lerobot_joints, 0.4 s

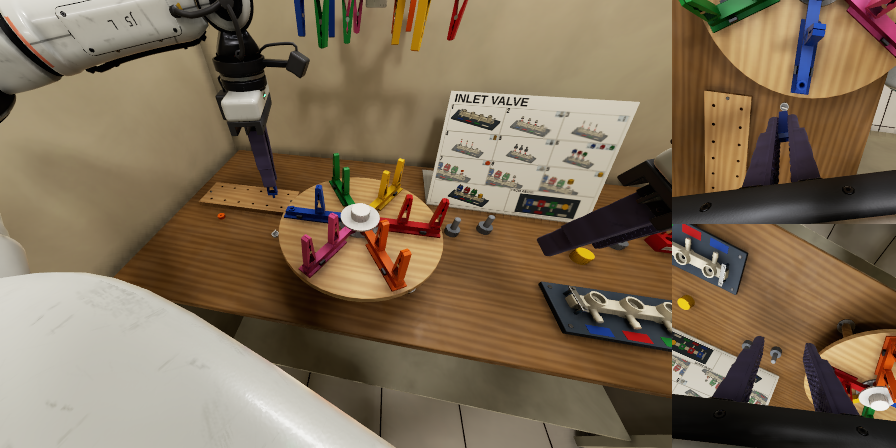R joints 135 43 -106 118 108 -78 37, 433 -138 234, 36 10 -93, -55 83 -12, 50. L joints 128 64 -111 105 -72 99 -17, 419 340 180, 1 1 -100, -83 -56 -1, 11. Torso joints 323. Base. Head 28 46. Camera 141 38 443, 61 33 -72, 47 -88 0
{"right_j1.pos": 135.1, "right_j2.pos": 43.4, "right_j3.pos": -105.9, "right_j4.pos": 118.0, "right_j5.pos": 107.6, "right_j6.pos": -77.5, "right_j7.pos": 37.0, "right_grip.pos": 39, "left_j1.pos": 128.1, "left_j2.pos": 63.8, "left_j3.pos": -111.3, "left_j4.pos": 104.8, "left_j5.pos": -71.7, "left_j6.pos": 98.5, "left_j7.pos": -17.0, "left_grip.pos": 8, "t1.pos": 322.9, "forward.pos": 0.0, "left.pos": 0.0, "turn_left.pos": 0.0, "pan.pos": 28.0, "tilt.pos": 45.9}

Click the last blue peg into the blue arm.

{"right_j1.pos": 135.1, "right_j2.pos": 43.4, "right_j3.pos": -105.9, "right_j4.pos": 118.0, "right_j5.pos": 107.6, "right_j6.pos": -77.5, "right_j7.pos": 37.0, "right_grip.pos": 39, "left_j1.pos": 126.0, "left_j2.pos": 58.7, "left_j3.pos": -107.9, "left_j4.pos": 107.1, "left_j5.pos": -68.7, "left_j6.pos": 97.2, "left_j7.pos": -24.8, "left_grip.pos": 0, "t1.pos": 322.9, "forward.pos": 0.0, "left.pos": 0.0, "turn_left.pos": 0.0, "pan.pos": 28.0, "tilt.pos": 45.9}
